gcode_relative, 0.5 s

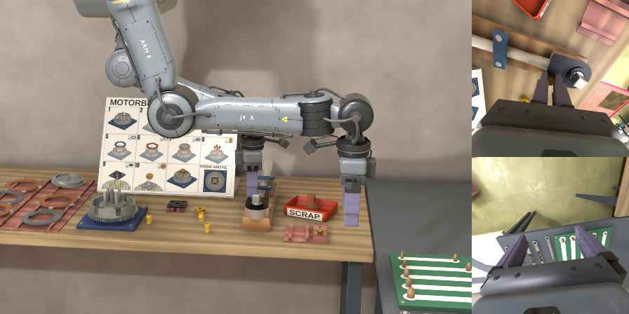R 505 -244 217, 0 0 -100, 0 100 0, 94. L 263 214 91, 0 0 -100, 13 -99 0, 14. Base. Camera 425 -1711 775, -10 95 -29, 99 11 0

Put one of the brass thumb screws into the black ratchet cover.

T2 G91 G1 X0.2 Y0.6 Z-3.2 A0.0 B0.0 C-5.7 S0.0
